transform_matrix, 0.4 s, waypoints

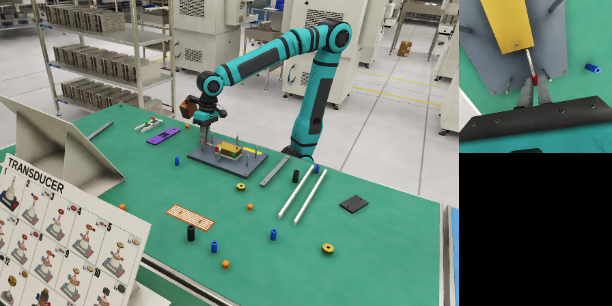R 340 -398 850, 14 -5 -99, 93 -35 15, 11. Camera 1453 -149 1460, -86 -11 -50, -16 99 6
matrix: 0.354 0.926 0.136 0.340 0.935 -0.349 -0.054 -0.398 -0.003 0.146 -0.989 0.850; gripper: 0.011

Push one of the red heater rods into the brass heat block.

matrix: 0.354 0.925 0.136 0.344 0.935 -0.350 -0.054 -0.386 -0.002 0.146 -0.989 0.850; gripper: 0.000
